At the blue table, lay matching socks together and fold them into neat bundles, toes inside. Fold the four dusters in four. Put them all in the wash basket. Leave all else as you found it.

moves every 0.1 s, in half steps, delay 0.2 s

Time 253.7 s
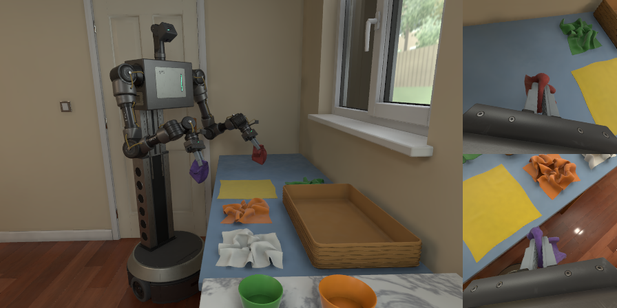C513 R458589573532586459448480417011e376570601 L544589658552577464443500418010e471570736

L497500500499502498500 B500500417
R497498500 B500500417
B500500417
B500500421
R500500500 B500500424
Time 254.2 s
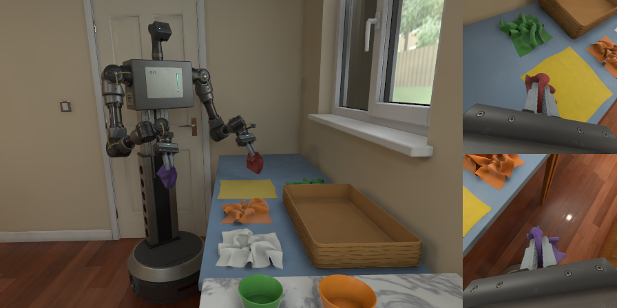C513 R421589558518586452426480436011e352571610 L529589613539577449420500439010e484570711

B500500427
B500500432
B500500437
L502500501 B500500445
R502498501 B500500453
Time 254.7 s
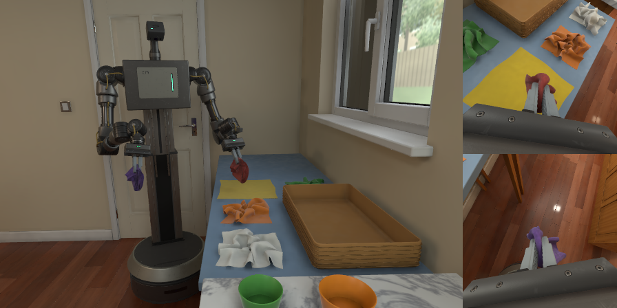C513 R388589555505586449412480457010e333571623 L506589581525577441408500462010e488570686

B500500460
L499500502 B500500468
B500500477
R502500501 L501500502 B500500487
B501500495
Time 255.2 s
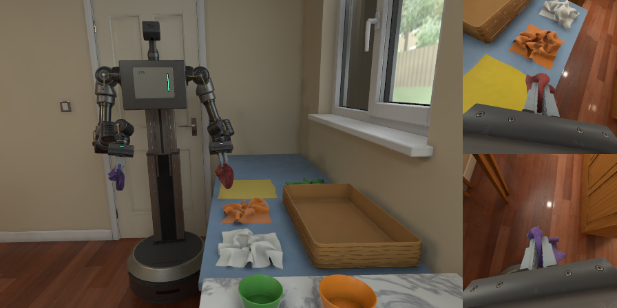C513 R373589556499586449407480468010e326571632 L493589568518577438404500473010e487570673

B505500500
B511500501
L500502498 B518500501
L501502496502500500500 B526500501
B533500500
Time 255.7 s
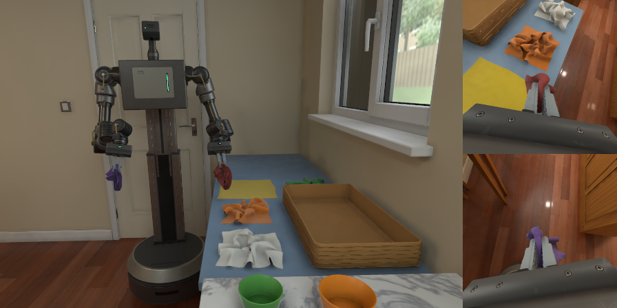C513 R372589553498586448407479469010e326570628 L493589564517576438404500474010e487570668

B539500500
B544500500
B550500500
B555500500
B560500500
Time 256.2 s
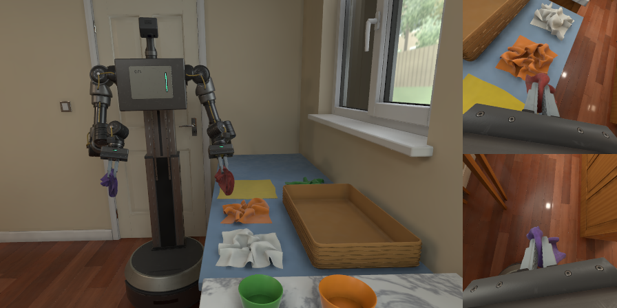C513 R375589531498586448407479469010e329570606 L497589542517577438404500473010e489570645

B564500500
L499502498 B567500500
B569500501
B572500501
B572500500
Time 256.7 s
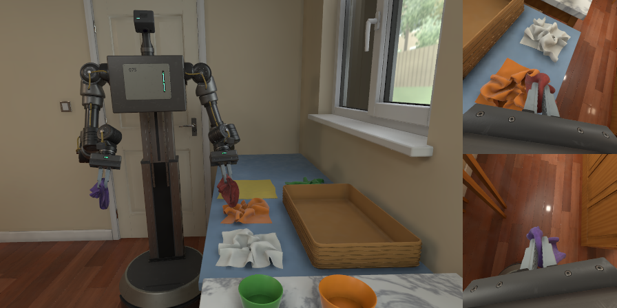C513 R380589496498586448407479469010e334570572 L501589507517577438404500473010e494570611

B573500500
B573500500
B572500500
B570500500
B567500500
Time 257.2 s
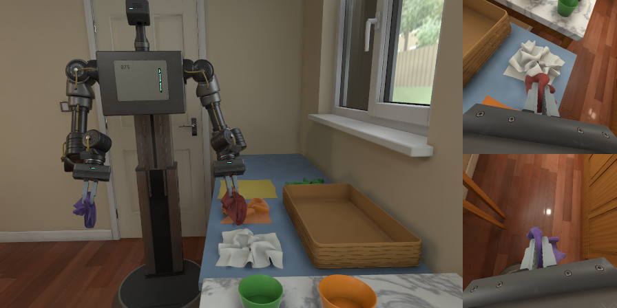C513 R386589457498586449407479469010e339570533 L507589468517577439404500473010e499570572

B564500500
B560500500
B557500501
B552500501
B546500500
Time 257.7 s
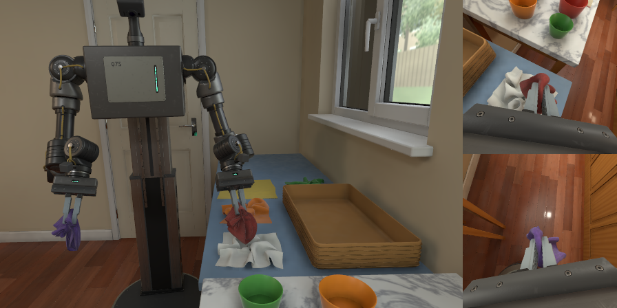C513 R391589421498586449407480469010e344570499 L512589432517577439404500473010e504570539

B540500500
B533500500
B526500500
B519500500
B513500500
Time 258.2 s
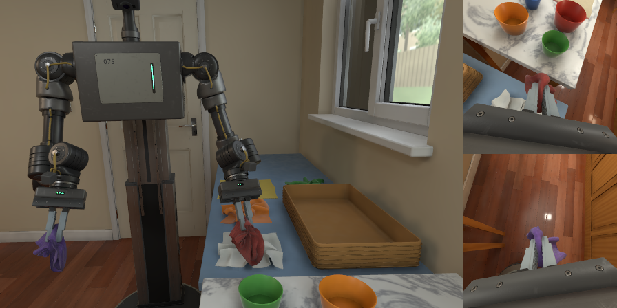C513 R393590403498586449407480469010e347570479 L514590415517577439404500473010e506570519

hold
hold
hold
hold
hold
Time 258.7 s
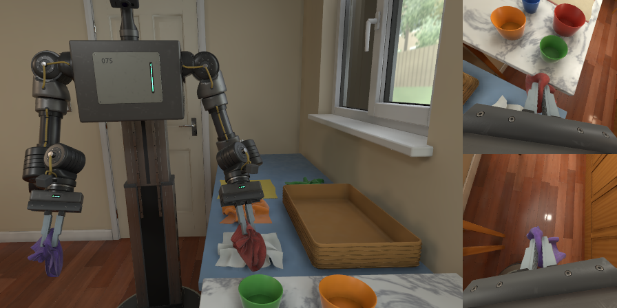C513 R394589401498586448407479469010e347570476 L515589412517577438404500473010e507570515

hold
hold
hold
hold
hold
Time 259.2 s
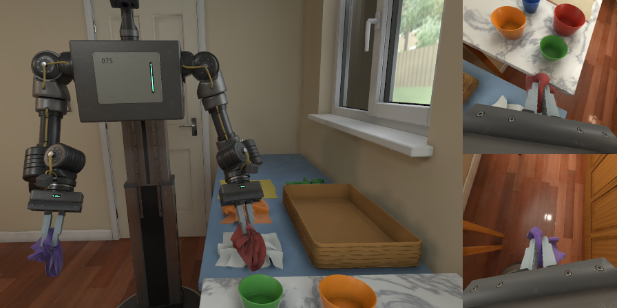C513 R394589400498586449407479469010e347570476 L515589412517577439404500473010e507570515

hold
hold
L513496507500496500500
L529490517500490500500
L543484525502484500500
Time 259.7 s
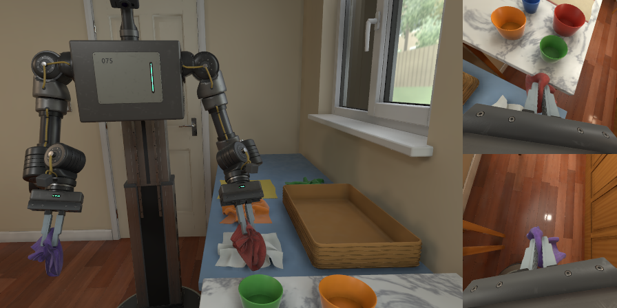C513 R394589400498586449407479469010e347570476 L516589412518577439404500472010e507570516

L555482530502480500500
L562480534502476500500
L567478537502474500500
L570476542504472501500
L570476544504472501500
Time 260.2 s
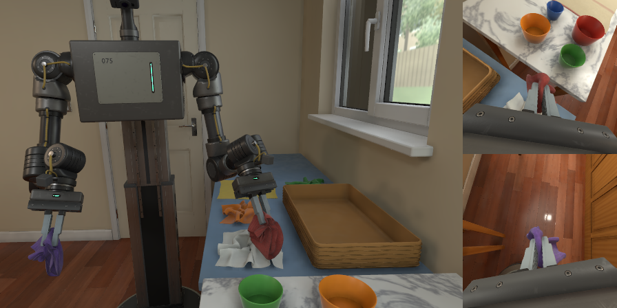C513 R394589400498586449407479469010e347570476 L532584421529578444412499453010e489573508

L570478542504472501500
L575478539502472500500
L580480534502472500500e539496483
L583482531502472500500e557496493
L582486526502472500500e567496502
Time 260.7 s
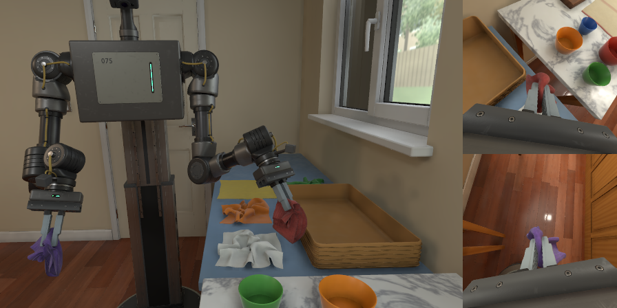C513 R394589400499586448407480469010e347570476 L549580430539579453424499435010e482571496

L580490519500474502500
L579494513500476502500
L580496509500476502500
L581498507500476502500
L581500507499476504500
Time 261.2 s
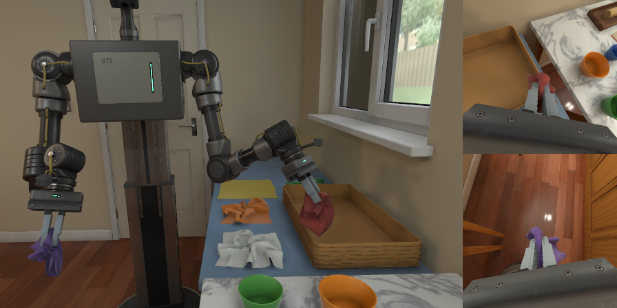C513 R394589400499586449407480469010e347570476 L570578435547580464440499420010e502569499

L579502505499478504500
L580500503498478501500
L581500505498476501500
L581500505498476501500
L579504505500476502500
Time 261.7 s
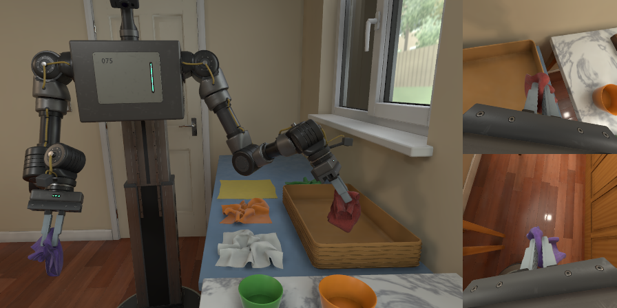C513 R394589400499586449407480469010e347570476 L593578436552582474461496408009e524562505

L575508504500476502500
L572518501497476503500
L568528500495476503500e557456504
L551546500495480503500e543466508
L535562500493486502500e525478508
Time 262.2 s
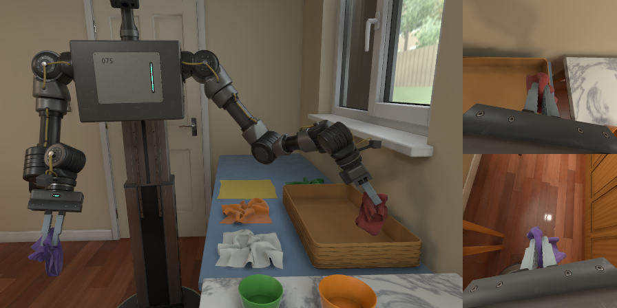C513 R394589400498586449407480469010e347570476 L611582436554583484479494402009e541551507

L519566498491490504500e509492506
L509558498493492502500
L502542499496494501500
L500528498498496501500
L498514500
